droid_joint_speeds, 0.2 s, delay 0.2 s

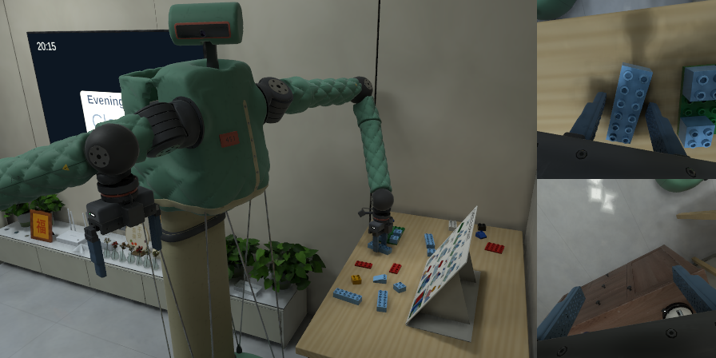R joints -56 76 75 129 95 -108 27, 440 -594 538, 0 0 -100, 0 100 0, 110. L joints 53 87 -109 118 54 -44 42, 363 563 18, 0 0 -100, 8 100 0, 50. Torso joints 849. Base. Camera 1145 -990 970, -62 70 -35, 76 65 -4

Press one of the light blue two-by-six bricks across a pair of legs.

[0.00, 0.00, 0.00, 0.00, 0.00, 0.00, 0.00, 0.00, 0.00, 0.00, 0.00, 0.00, 0.01, -0.01, 0.00, 0.90, 0.000, 0.000, 0.000, 0.00]
